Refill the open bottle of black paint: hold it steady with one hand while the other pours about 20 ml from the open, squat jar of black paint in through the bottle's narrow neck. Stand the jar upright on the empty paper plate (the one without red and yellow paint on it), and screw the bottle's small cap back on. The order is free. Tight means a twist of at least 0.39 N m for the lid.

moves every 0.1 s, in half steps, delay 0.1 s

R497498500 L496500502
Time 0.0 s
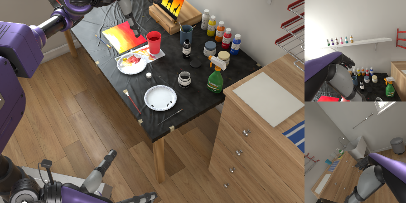C553 R467747355563535569566522428168t526482716i537682718m507683719r478684713l451681680e370797249 L484724542556583495450529419168t526519716i537318718m507317719r478316713l451319680e374754594

hold
Li501500500m501500500r500518502l500504502
Li503500500m502500500r501572489l503539511
Li504500500m503500500r503602448l510593492
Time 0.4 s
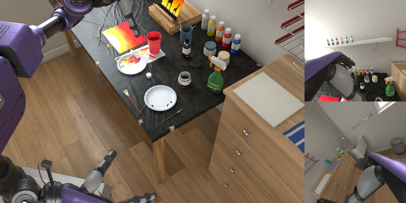C553 R467747355563535569566522428168t526482716i537682718m507683719r478684713l451681680e370797249 L484724542556583495450529419168t526518716i538318718m508317719r478331714l451324682e374755594

Lm503500500r504582408l513603443
Lr503534422l508561421
Lr501505462l502514441
Ll500499479
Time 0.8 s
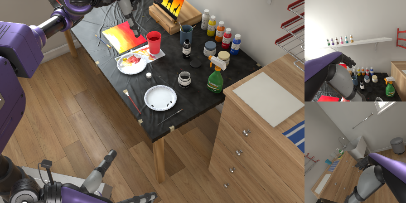C553 R467747355563535569566522428168t526482716i537682718m507683719r478684713l451681680e370797249 L484724542556583495450529419168t526519716i541318718m511317719r482430621l463434619e374754594

Lr501500497l502501495
Ll501500497
Ri501500500m501500500r500482502l500496502 Ll501499497
Ri503500500m502500500r501428488l503461511
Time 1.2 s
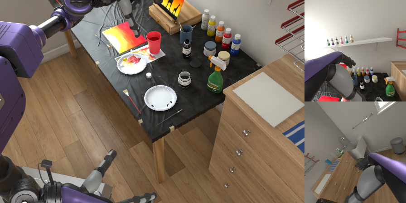C553 R467747355563535569566522428168t526482716i537682718m507683719r478683713l451681680e370797249 L484724542556583495450529419168t526519716i541318718m511317719r483430616l463434607e374755594

Ri504500500m503500500r503399448l510407492 Ll500499498
Rm503500500r504418408l513397443
Rr504464428l508439421 Ll500499499
Rr501494468l502486441
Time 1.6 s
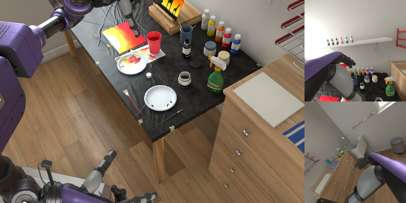C553 R467747355563535569566523428168t526481716i541682718m511683719r482570637l463569646e370797249 L484724542556583495450529419168t526519716i541318718m511317719r483430615l463432605e374755594

Rr500500495l500501479
Rt500501500i501498501m500499500r500501492l501502491 Lt500499500i501502501m500501500
Rt500509502i500488501m500491500 L500500503t500491502i500512501m500509500
Rt500514502i500486501m500488500r500501495 L505506507500500503500t500486502i500514501m500512500e496468513
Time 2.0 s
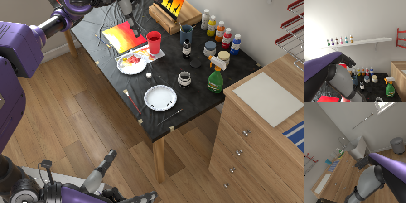C553 R467747355563535569566522428168t526482716i542681719m511682719r482570618l463568606e370797249 L484724542556583495450529419168t526519716i542319719m511318719r483430615l463432605e374755594

Rt500513501i500489500m500488500 L515516513500500506500t500487501i500511500m500512500e490458518
Rt500508500i500490499m500488500 L525526520500500506500t500492500i500510499m500512500e485458516
Ri500489500m500488500 L537540528500500508500i500511500m500512500
Ri500489500m500488500 L548550536501498511500i500511500m500512500
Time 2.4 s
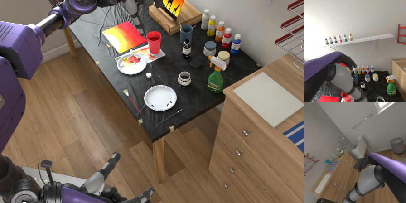C553 R467747355563535569566522428138t526499721i541662719m511665719r483570616l463568604e370797249 L488729545551586495448527419138t527502720i541338719m511335719r483430615l463432605e371752595

Rt500504498i500488500m500488500 L557560544501498514500t500496498i500512500m500512500
Rt500510500i500489500m500488500 L563566546502498515500t500490500i500511500m500512500
Rt500512500i500489500m500488500 L565570551502498515500t500488500i500512500m500512500
Rt500511500i500488500m500488500 L565568553502498515500t500488500i500512500m500512500e512420516
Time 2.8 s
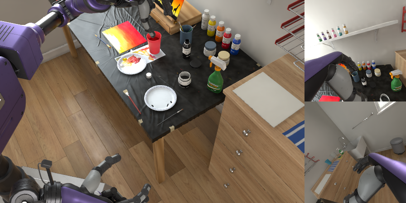C553 R467747355563535569566522428116t526505718i541647720m511649719r483570616l463568604e370797249 L501743554539592496445520419116t527495718i541353719m511351719r483430615l463432605e371748597

Rt500511500i500488500m500488500 L563568552502498515500t500489500i500512500m500512500e518402516
Rt500511500i500495500m500489500 L559564548504496514500t500489500i500512500m500512500e522384514
Rt500511500i500495500m500495500 L552554544505496510500t500489500i500512500m500512500e523370510
Rt500511500m500497500 L539540543503498506500t500489500i500512500m500512500e519370506
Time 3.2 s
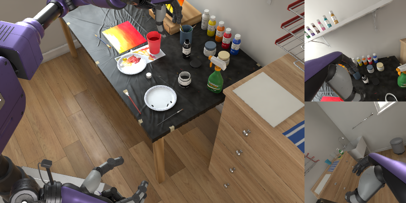C553 R467747355563535569566522428088t526519718i541635720m511634719r483570616l463568604e370797249 L514759565523597497444511418086t527480718i541370720m511367719r483430615l463432605e374732599

Rt500511500 L529534540502498504500t500489500i500505500m500510500
Rt500503500i500497500m500496500r500500499 L529530534502498504500t500489500i500504500m500505500
Rt500502500i500499500m500499500 L533536535503498506500t500489500m500503500e541352478
Rt500504499i500498499m500498499 L539540535503498506500t500488500e556354465
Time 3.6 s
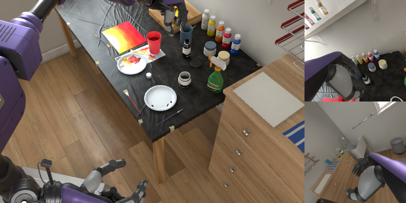C553 R467747355563535569566522428075t526529718i541631720m511630719r483570616l463568604e370797249 L522768572514599498444506418061t527466718i541379720m511379719r483430615l463432605e377711600

Rt500503500i500501500m500501500 L540544536502498507500t500497499i500503499m500503499l500500499
L541546538502498507500t500498500i501500500m501500500l501500500
L541552535503498506500t500496500i500502500m500502500l501500499
L535554529503498503500t500489498i500504499m500504499r499499496l501499496
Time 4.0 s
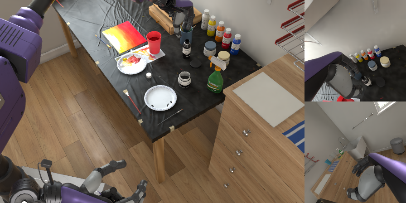C553 R467747355564535569566522428073t527532718i541631719m511631719r483570615l463568604e370797249 L531779580503600498444500417053t527459718i542380719m511380719r483430615l463432604e388688593

L525550526504500501500t499498500i500499500m500499500r499500500l500500501
L516538518l500500502
L509530511504500496500i500497501
L505520507
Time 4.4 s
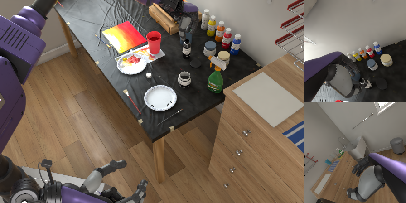C553 R467747355563535569566522428073t527532718i541631720m511631719r483570615l463568604e370797249 L537790584499600499444498417049t526455718i542380719m511380719r482430615l463432604e398682586

L503512506t500501500
L499504504
hold
hold
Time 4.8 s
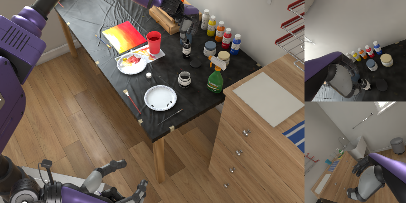C553 R467747355563535569566522428073t527532718i541631720m511631719r483570615l463568604e370797249 L538793585500600500444500417050t526456718i541380720m511380719r482430616l463431605e400682585

hold
hold
hold
hold
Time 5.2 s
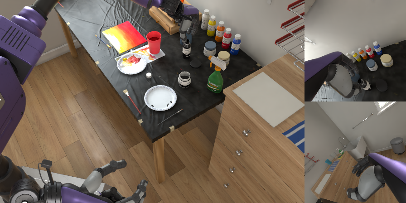C553 R467747355563535569566522428073t526532718i541631720m511631719r483570615l463568604e370797249 L538793585501600500444500417050t526456718i541380720m511380719r482430616l463431605e400683585

R496496502 L492494503
L490492505
R494496503
R496498502
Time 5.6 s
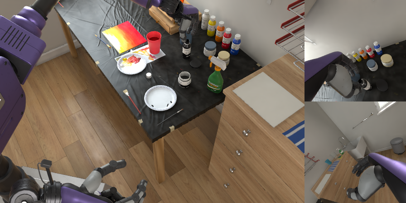C553 R467747355563535569566522428073t527532718i541631720m511631719r483570615l463568604e370797249 L537792585501600500444501417050t526456718i541380720m511380719r482430616l463431605e399683586

hold
hold
L496498502
L496502502
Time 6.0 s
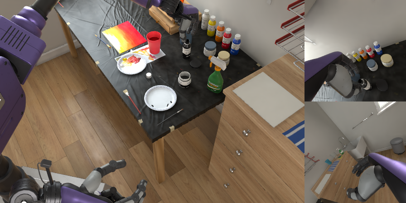C553 R467747355563535569566522428073t527532718i541631720m511631719r483570615l463568604e370797249 L537793585501600500444500417050t526456718i541380720m511380719r482430616l463431605e399683586

L494508500
L494514500499498501500
L494516500
L497518500500500500500
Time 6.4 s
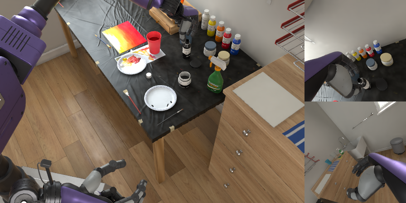C553 R467747355563535569566522428073t526532718i541631720m511631719r483570615l463568604e370797249 L537796585500600500445499416050t526456718i541380720m511380719r482430616l463431605e400683585

L496518502
L496514502t500498500i500502500m500501500
L494510503t500495500i500506500m500504500
L494504503
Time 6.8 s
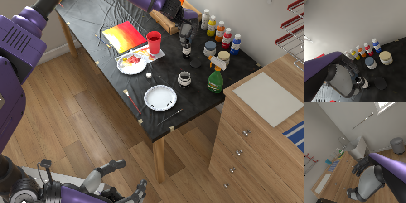C553 R467747355563535569566522428073t527532718i541631720m511631719r483570615l463568604e370797249 L537800585500600500445499417048t526455718i541381720m511380719r482430616l463431605e402683585

L494500503t500501500i500501500m500499500
Lt500496499i500503499m500502499r500500499l501500499
L496496502t500497500i500502500m500504500r501500500l501500500
Li500505500
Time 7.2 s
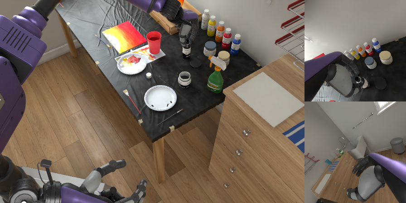C553 R467747355563535569566522428073t527532718i541631720m511631719r483570615l463568604e370797249 L537801585500600500445500417040t526451717i541386719m511383718r482430615l463431604e402684585

Lt500498501i500504501m500503501
Lt500496500i500505500m500504500r499500500
Lt500496500i500506500m500505500
Lt500495500i500507500m500505500
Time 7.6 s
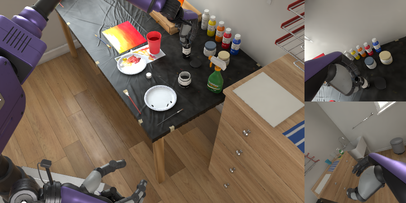C553 R467747355563535569566522428073t527532718i541631720m511631719r483570615l463568604e370797249 L537801585500600500445500417030t526447718i541392720m511389719r483430615l463431604e402684585

Lt500496500i500506500m500505500
Lt500496500i500507500m500505500
Lt500495500i500507500m500505500
Lt500495500i500507499m500505500
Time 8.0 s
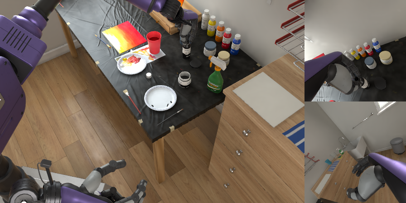C553 R467747355563535569566522428073t527532718i541631720m511631719r483570615l463568604e370797249 L537801585500600500445500417018t527442718i542400720m511396719r482430615l463431604e402684585

Lt500501500i500501499m500505500
Lt500496499i499504499m500501500
Lt501489497i498506498m500502498r500499497l500500497
Lt502483495i498509497m500504497r500500495l501500495
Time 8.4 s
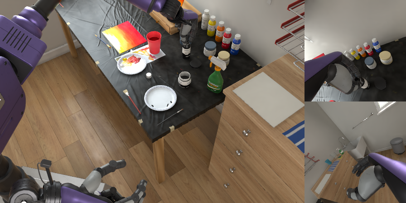C553 R467747355563535569566522428073t526532718i541631720m511631719r483570615l463568604e370797249 L537801585500600500445500417015t526442718i542403720m511399720r482430615l463431604e402684585

Lt502485496m499505497r500500495l501499495
Lm499506498r500500495l502499496
Li498508498r500499495l501499496
Lr500499495l501499496
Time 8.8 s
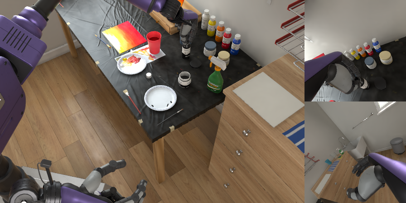C553 R467747355563535569566522428073t527532718i541631720m511631719r483570615l463568604e370797249 L537801585500600500445500417013t525440718i542403720m511398719r483430609l463430598e402684585

Lr500499495l500499496
Lr500499495l500499496
hold
Lr499499496l500499496
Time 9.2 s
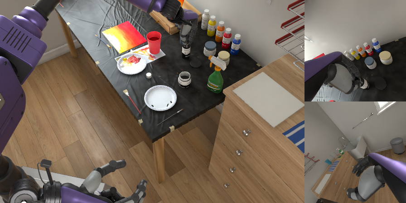C553 R467747355563535569566522428073t527532718i541631720m511631719r483570615l463568604e370797249 L537801585500600500445500417013t525440718i542404720m511399719r483429602l462429593e402684585

hold
Lr499498498l500498498
R500498506 L494494503
R504500514499498499500 L496488502r500497499
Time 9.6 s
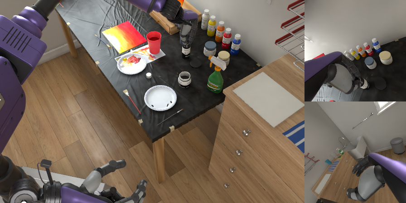C553 R467747355563535569566522428073t526532718i541631720m511631719r483570615l463568604e370797249 L537801585500600500445500417013t525440718i542404720m511399719r482427599l461427589e402684585

R510502525499494499500 L494480500
R515506538499490499500 L494470497500502500500
R522508553499488499500e509500508 L491458489500504500500
R530512568498484496500e512498514 L488448481500506500500t503485496i498509497m500506497r499499499
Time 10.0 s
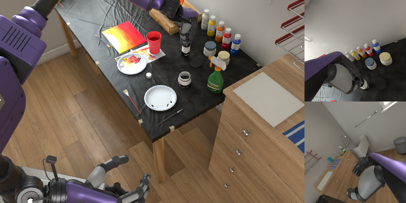C553 R470749362560536572570521432073t526532718i541631720m511631719r483570615l463568604e371797251 L537796584500600500444500417013t525440718i542403720m511399719r483425598l461426589e400683585

R535514580497482494500e515500519 L484440472500510503500t503483495m500507496
R537518587496478496500e517498523 L480436463500514503500t504482495i498510496m500508496
R538518592497478494500e520496526 L478434453500518503500t504481495
R537520593497478494500e523496526 L472440445499520504500
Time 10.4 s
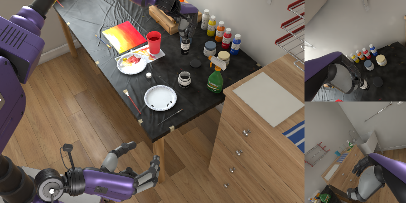C553 R478752380549537579580517443073t526532718i541631720m511631719r483570615l463568604e376796256 L535784576502600500437501422012t526440718i542404720m511399719r482425598l461426589e394683588

R534522593497478494500e524494530 L467450435499524504500
R534520593497478494500e524490530 L464458430499526504500
R530522595497476494500e527488530 L458470424499530504500
R531522593497478494500e530486533 L455478419499534504500
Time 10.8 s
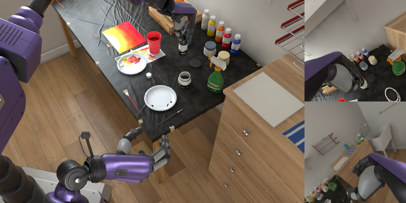C553 R485758401535538586590512458073t527532718i541631720m511631719r483570615l463568604e382793262 L529773561502600501424502435012t526439718i542404720m511399719r482425598l461426589e388685592

R531526593497478494500e532484537 L453488415497536506500
R530526595495476493500e533480538 L452492413496536504500
R526528594495476493500e536476538 L447494409496536504500
R527528592495478493500e537472539 L449494408496538504500
